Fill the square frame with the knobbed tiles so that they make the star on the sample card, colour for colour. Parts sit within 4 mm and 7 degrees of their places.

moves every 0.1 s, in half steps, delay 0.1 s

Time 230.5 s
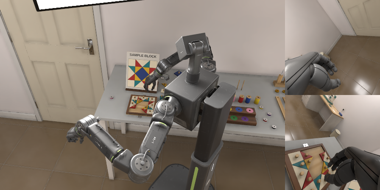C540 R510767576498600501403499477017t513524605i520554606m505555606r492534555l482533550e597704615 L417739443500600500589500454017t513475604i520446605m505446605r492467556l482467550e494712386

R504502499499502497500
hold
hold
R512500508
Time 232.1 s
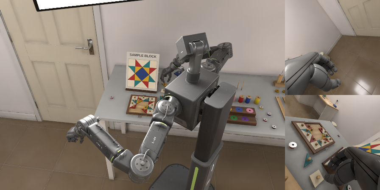C540 R542775613500600499401500487017t513524605i520554606m505555606r492534555l482533550e633709602 L417739443500600500589501454017t513475604i520446605m505446605r492467556l482467550e494713386

R510520642502510501500
R482518644502510501500
R462516641502508501500e407488552 Le501500498
R447516636503508499500
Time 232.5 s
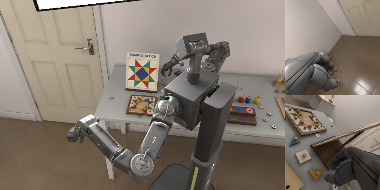C540 R541779639499600499400499493017t513524605i520554606m505555606r492534555l482533550e625708607 L417739443499600500589501454017t513475604i520446605m505446605r492467556l482467550e494713386

R436514631503508499500
R433516621504508499500
R433518608
R442522586504504499500
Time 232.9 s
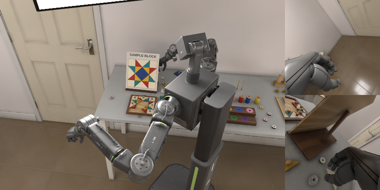C540 R532781657500600499400500496017t513524605i520554606m505555606r492534555l482533550e605709614 L417739443500600500589501454017t513475604i520446605m505446605r492467556l482467550e494713386

R454526563502504501500
R470526539
R483524520
R491516508
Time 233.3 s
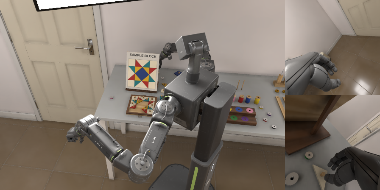C540 R526785666499600499400499498017t513524605i520554606m505555606r492534555l482533550e593714615 L417739443500600500589500454017t513475604i520446605m505446605r492467556l482467550e494713386

hold
hold
R501500498
hold
hold
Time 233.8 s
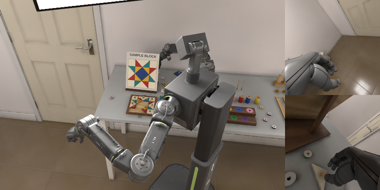C540 R525786666499600500400499498017t513524605i520554606m505555606r492534555l482533550e592715615 L417739443500600500589501454017t513475604i520446605m505446605r492467556l482467550e494713386

hold
hold
R501498498
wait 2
R499510497
R499522497
R499538497
R501546498501500498500
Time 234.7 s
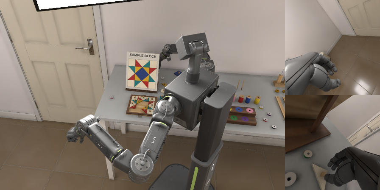C540 R525788666499600500400499498017t513524605i520554606m505555606r492534555l482533550e590717615 L417739443500600500589501454017t513475604i520446605m505446605r492467556l482467550e494713386

R503542499
R501532498
R503518499
hold
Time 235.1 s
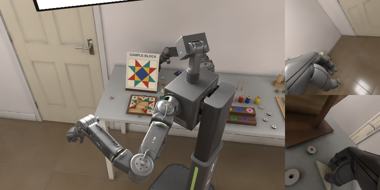C540 R525795666500600500400500498017t513524605i520554606m505555606r492534555l482533550e588721615 L417739443500600500589500454017t513475604i520446605m505446605r492467556l482467550e494713386

hold
hold
Rt500504500i500496500m500496500
Rt500506500i500493500m500493500
Rm500493499
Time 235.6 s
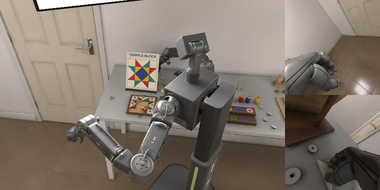C540 R525795666500600500400500498014t513526605i520553606m505553606r492534555l482533550e588721615 L417739443500600500589501454017t513475604i520446605m505446605r492467556l482467550e494713386

Rt500506499i500493499m500493499
Rt500501499i500493499m500494499
Rt500505498i500497499m500498499l500500499
Rt500509497i499497498m500498498r500500498l501500498
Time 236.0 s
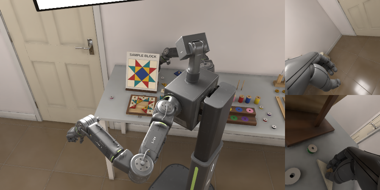C540 R525795666500600500400500498006t513528605i520546606m505546606r492534555l482533550e588721615 L417739443500600500589501454017t513475604i520446605m505446605r492467556l482467550e494713386

R503496499i499499499
R503494499t501509498i499497499m500497498r500500498l501500498
R503488499m500496498r500500498l500500498
R501482498
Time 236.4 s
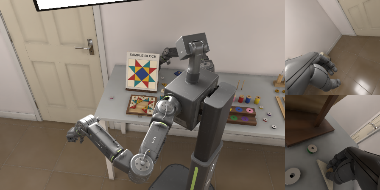C540 R525795666500600500400500498005t513530604i520547606m505548605r492534553l483533548e588721615 L417739443500600500589501454017t513475604i520446605m505446605r492467556l482467550e494713386

R503472497m500495498r500500498l500500498
R504458493
R513444481500504500500r500500498l500501498
R525434464500508500500
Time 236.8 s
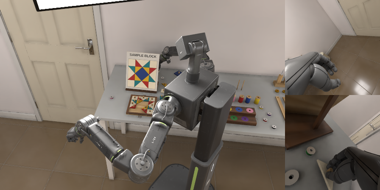C540 R525790665500600500400500498004t513530605i520547606m505548605r492534551l482533546e592717615 L417739443500600500589500454017t513475604i520446605m505446605r492467556l482467550e494713386

R542432436500512500500
R555438409500516500500r500501499
R565450387497520501500
R567460373497522501500
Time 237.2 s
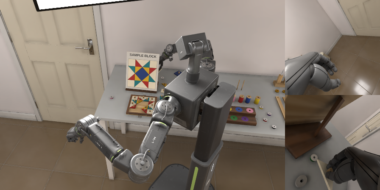C540 R532780655501600501400501505004t513530605i520547606m505548605r492534550l482534545e611708612 L417739443500600500589500454017t513475604i520446605m505446605r492467556l482467550e494713386

R563470365497524501500
R556478361497526501500
R543486356497528501500
R527492353497530501500
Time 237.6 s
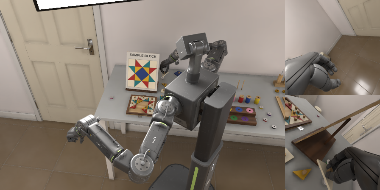C540 R541776634501600501402501519004t513530605i520547606m505548605r492535549l482534545e631709603 L417739443500600500589501454017t513475604i520446605m505446605r492467556l482467550e494713386

R500500353497532501500
R474504357498534499500
R442508369499536502500
R417508380499536502500e384488569
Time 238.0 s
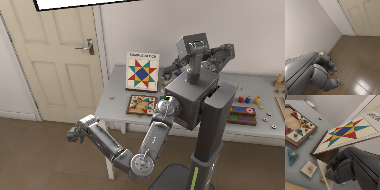C540 R541776611501600500407501536004t513530605i520547606m505548605r492535549l482534545e633709602 L418739443500600500589501454017t513475604i520446605m505446605r492467556l482467550e494713386

R401508392499536504500e340486578
R392506399499536504500e308490571
R390506400499538502500e286498556
R390506399499540502500e271508530
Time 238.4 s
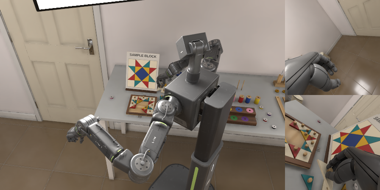C540 R525777594501600500416501554004t513530605i520547606m505548605r492535549l482534545e605708614 L417739443500600500589501454017t513475604i520446605m505446605r492467556l482467550e494713386

R395506392499544502500e251492500
R399508385499546502500e227442459
R407508385499550502500e220402410
R418510391502550501500e245396374
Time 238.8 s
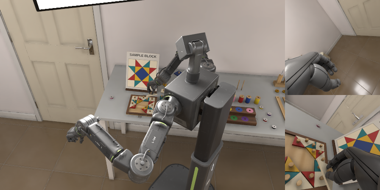C540 R508779576500600499431501573004t513530605i520547606m505548605r492535549l482534545e563702611 L417739443499600500589500454017t513475604i520446605m505446605r492467556l482467550e494713386

R430512399504550501500e290420357
R442516407502546501500e340454361
R456520422502538501500e383478382
R467524441500528500500e418492404
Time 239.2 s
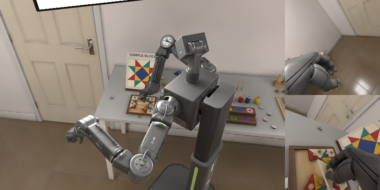C540 R496781560500600500454500589004t513530605i520547606m505548605r492535549l482534545e533691590 L417739443500600500589500454017t513475604i520446605m505446605r492467556l482467550e494713386

R480524460500518500500e447498432
R489522477e467500453
Re483500475
Rm500496499
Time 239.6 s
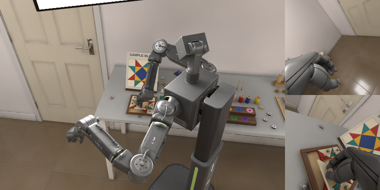C540 R492785554500600500463500593004t513530605i520547606m505548605r492535549l482534545e526691581 L417739443500600500589500454017t513475604i520446605m505446605r492467556l482467550e494713386

hold
hold
hold
hold
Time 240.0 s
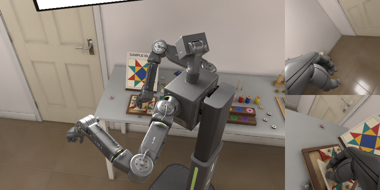C540 R492786554500600500463500593005t513530605i520547606m506548606r492535549l482534545e526691581 L417739443500600500589500454017t513475604i520446605m505446605r492467556l482467550e494712386

R503500499500502500500
R504500501
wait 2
R504506501499496502500
R504514501499494502500
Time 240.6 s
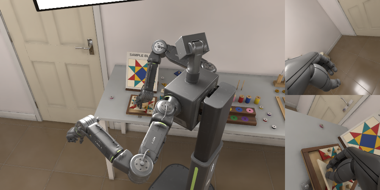C540 R492786554500600500464500593005t513530605i520547606m506548606r492535549l482534545e526691581 L417739443500600500589500454017t513475604i520446605m505446605r492467556l482467550e494712386

R504522501
R504526501500496500500e498530506
R502526501
R502524501
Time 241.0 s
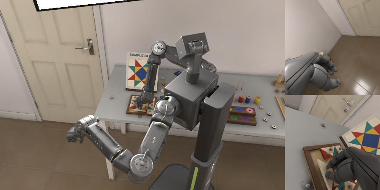C540 R492790554500600500461500592005t513530605i520547606m506548606r492535549l482534545e525695581 L417739443500600500589500454017t513475604i520446605m505446605r492467556l482467550e494713386

R502518501
R504512499
R507508498
R508504496e501514504
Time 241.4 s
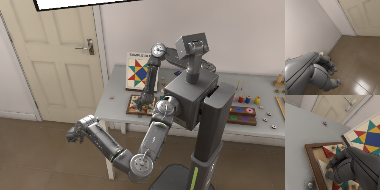C540 R492793554500600500461500592005t513530605i520547606m506548606r492535549l482534545e525698581 L417739443500600500589500454017t513475604i520446605m505446605r492467556l482467550e494713386

R508502496e504516508
R507502498e503514505
R507502498
R504500499
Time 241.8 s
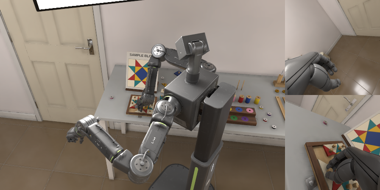C540 R493793553500600500461500592005t513530605i520547606m506548606r492535549l482534545e525700582 L417739443500600500589500454017t513475604i520446605m505446605r492467556l482467550e494713386

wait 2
Rt501504499i500498499m500498499
Rt500499500i500499500m500499500
Ri500501500m500501500
Rt500498500i500502500m500502500
Rt500498500i500503500m500503500
Rt500497500i500503500m500503500
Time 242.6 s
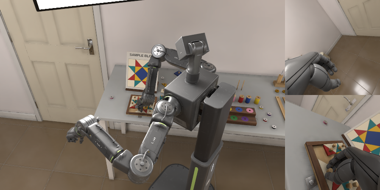C540 R493793553500600500461500592009t513528605i521549606m506550606r492535549l482534545e525700582 L417739443500600500589500454017t513475604i520446605m505446605r492467556l482467550e494713386

Rt500496500i499506500m500505500r500500502l500500501
Rt500498500l500498502
Rt499499500i500503500l501498503
Rm500501500r500500502
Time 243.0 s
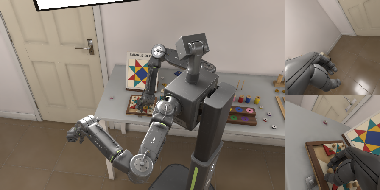C540 R493793553500600500461500592017t513525605i520554606m506555606r492535551l482532547e525700582 L417739443500600500589500454017t513475604i520446605m505446605r492467556l482467550e494713386

R502494501m500500499
R502486501l500500501
R504472501r499500502l500500501e503472499
R506458502500498500500e505454497
R511450510500492500500e513444504
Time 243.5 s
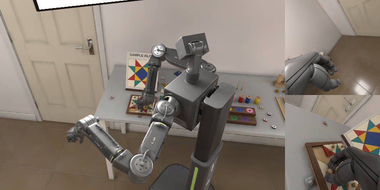C540 R493791553500600500461500592017t512525605i520554606m506554605r492535553l482532549e526696582 L417739443500600500589500454017t513475604i520446605m505446605r492467556l482467550e494713386

R521450520500482500500r500500501l500501501
R533458534500470500500
R542468545500460500500
R548478552500454500500r500499501
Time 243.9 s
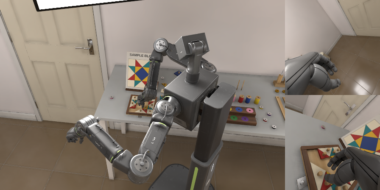C540 R496783557500600500451500587017t512525605i520554606m506554605r491535555l482533550e532687587 L417739443500600500589500454017t513475604i520446605m505446605r492467556l482467550e494713386

R551486555500452500500
R551490555500452500500e586482571
R554494554500452500500e599496577
R554496554500452500500e613506579
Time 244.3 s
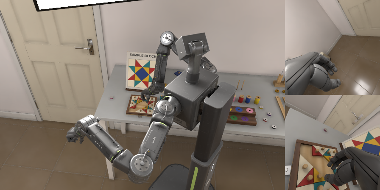C540 R505781567500600500427500569017t512525605i520554606m506554605r491534555l482533550e545683598 L417739443500600500589501454017t513475604i520446605m505446605r492467556l482467550e494713386

R556498554500452500500e630512579
R556498554500452500500e648526574
R558500555500452500500e673542570
R555500556500452500500e684554554
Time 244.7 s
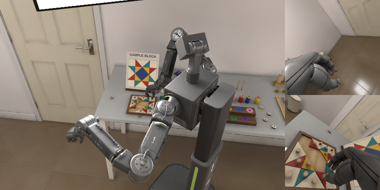C540 R512781574500600500413500550017t512525605i520554606m506554605r491534555l482533550e568687610 L417739443500600500589500454017t513475604i520446605m505446605r492467556l482467550e494713386

R557502557500450500500e689558535
R557500557500450500500e683554514
R555500556500450500500e671550498
R553500557499450502500e653548483
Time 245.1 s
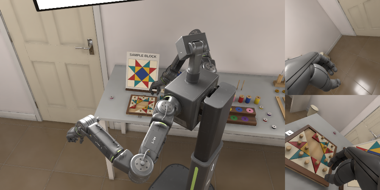C540 R521781583501600500403501524017t512525605i520554606m506554605r491534555l482533550e598695615 L417739443500600500589501454017t513475604i520446605m505446605r492467556l482467550e494713386

R553502557499450502500e633542474
R551502557499450502500e611534471
R546500557501452503500e585530471
R542500558501452503500e563522474
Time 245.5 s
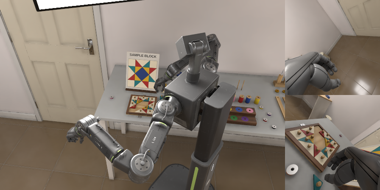C540 R530782592501600499400501497017t512525605i520554606m506554605r491534555l482533550e617702610 L417739443500600500589501454017t513475604i520446605m505446605r492467556l482467550e494713386

R538500559501450503500e542520482
R531502559500450500500e526518492
R527504557500450500500
R521510551499454502500
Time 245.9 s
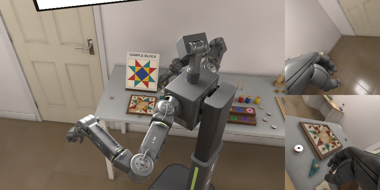C540 R536782602501600500404501470017t512525605i520554606m506554605r491534555l482533550e623705608 L417739443500600500589501454017t513475604i520446605m505446605r492467556l482467550e494713386

R515514543499460502500
R508520532499470502500e480510508 Le499500502
R506522521e485512508
R505518510500490500500e491510501
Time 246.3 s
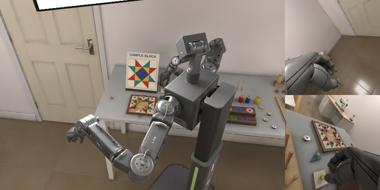C540 R538785609500600500413500451017t512525605i520554606m506554605r491534555l482533550e620706609 L417739443500600500589500454017t513475604i520446605m505446605r492467556l482467550e494713386

hold
hold
hold
hold
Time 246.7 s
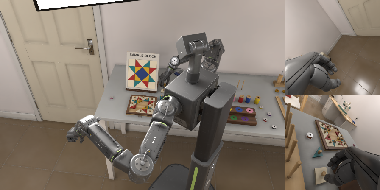C540 R538786610500600500414500448017t512525605i520554606m506554605r491534555l482533550e620707609 L417739443500600500589501454017t513475604i520446605m505446605r492467556l482467550e494713386

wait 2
R498510499
R496524499502500501500
R496538499e484514505
R498544499e486520504
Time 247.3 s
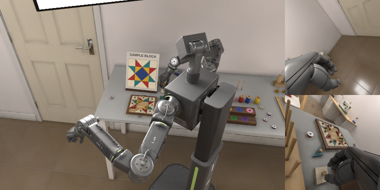C540 R537789610500600500414500448017t512525605i520554606m506554605r491534555l482533550e618708610 L417739443500600500589500454017t513475604i520446605m505446605r492467556l482467550e494713386

R501540498e489524503
R503530499
hold
R503508499
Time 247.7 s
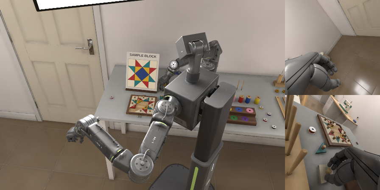C540 R537795610500600500414500448017t512525605i520554606m506554605r491534555l482533550e616711611 L417739443500600500589501454017t513475604i520446605m505446605r492467556l482467550e494713386

hold
hold
hold
Rt500504499i500495499m500497500
Rt500506499i500493499m500495500
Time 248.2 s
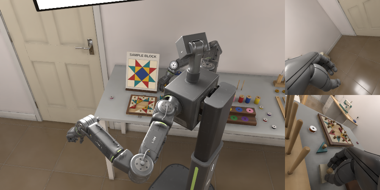C540 R537795610500600500414500448016t512525605i520553606m506554605r491534555l482533550e616711611 L417739443500600500589500454017t513475604i520446605m505446605r492467556l482467550e494713386

Rt500506500
Ri500495500m500495500
Rt500499500i499496500m500495500
Rt500502499i499500500m500499499
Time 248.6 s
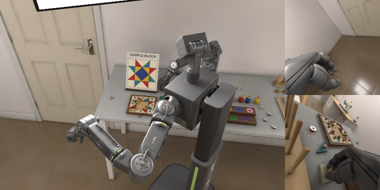C540 R537795610500600500414500448006t512529605i521547605m506549606r491534555l482533550e616711611 L417739443500600500589501454017t513475604i520446605m505446605r492467556l482467550e494713386

Rt501507498i499499499m499498499r500500499l500500499
Rt501510497r500500497l500500498
Rt501508498i500498499
R503496499i499497499m500497498l501500498
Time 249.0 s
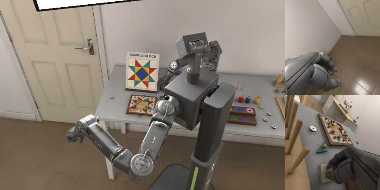C540 R537795610500600500414500448005t513531604i520548605m505549606r491534553l482533548e616711611 L417739443500600500589501454017t513475604i520446605m505446605r492467556l482467550e494713386

R503494499i499496499r500500498l501501498
R502488501t500505498r500500498
R500482500r500500498l500500498
R501472498
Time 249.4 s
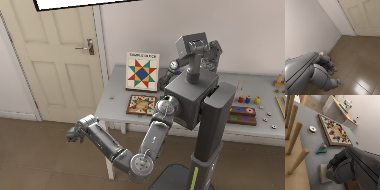C540 R537794610500600500414500448005t512531604i520548605m505549605r492534551l482534546e617710611 L417739443500600500589501454017t513475604i520446605m505446605r492467556l482467550e494713386

R501460496m500497499r500501498l500501499
R502444486
R505436472
R500440449
